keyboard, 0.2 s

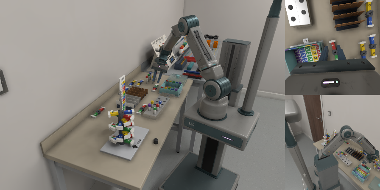R 112 606 1416, -26 93 -25, -87 -11 47, 28. Base. Camera 1491, 1 46 89, 100 -2 0

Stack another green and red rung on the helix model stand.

> d9 f15 w37 q7 j1
